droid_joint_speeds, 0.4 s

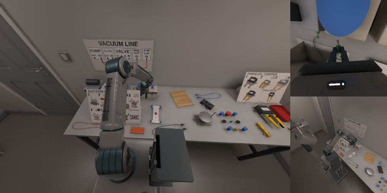R joints 85 53 -27 91 52 60 -60, 21 -545 95, 39 3 -92, -90 -19 -39, 14. Torso joints 598. Base. Head -87 48. Camera -73 71 787, 3 -66 -75, -100 -5 0

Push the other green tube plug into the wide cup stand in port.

[0.06, -0.01, 0.07, 0.31, 0.49, -0.52, -0.14, 1.00, 0.000, 0.000, 0.000, 0.000, 0.00, 0.00]
